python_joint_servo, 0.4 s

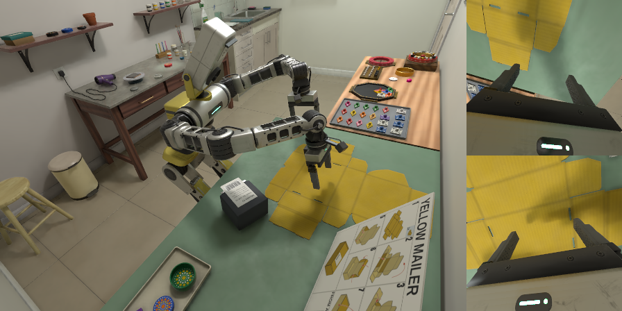R joints 104 19 -97 59 92 -85 47, 616 -136 67, 26 -3 -97, -12 -99 0, 110. L joints 109 33 -86 94 97 -97 -35, 481 125 118, 20 -1 -98, -97 12 -20, 93. Torso joints 235. Base. Camera 680 -802 672, -42 66 -62, 88 47 -10
right.servo_j([1.820, 0.327, -1.687, 1.028, 1.601, -1.481, 0.814])
right.gripper.move(0.110)
left.servo_j([1.899, 0.577, -1.507, 1.638, 1.688, -1.688, -0.618])
left.gripper.move(0.093)
torso.move(0.235)
base.move(0.000, 0.000, 0.000)

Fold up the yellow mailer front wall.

right.servo_j([1.821, 0.326, -1.687, 1.027, 1.601, -1.481, 0.812])
left.servo_j([1.832, 0.300, -1.521, 1.426, 1.712, -1.678, -0.553])
left.gripper.move(0.060)
